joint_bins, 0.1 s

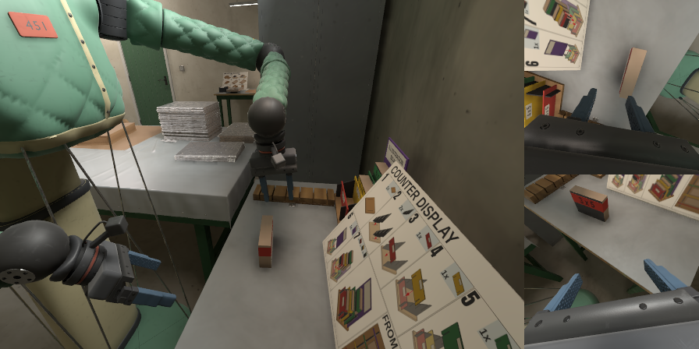R joints -33 26 -5 139 -147 57 -30, 415 -206 107, 54 45 -71, 72 -68 12, 110. L joints 73 36 -100 117 -119 79 3, 616 49 167, 12 2 -99, -99 -11 -12, 52. Torso joints 929. Base. Camera 696 -494 500, -20 88 -44, 98 20 -4

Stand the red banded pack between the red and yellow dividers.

128 128 128 128 128 128 128 255 124 124 126 127 123 127 132 122 128 128 128 128
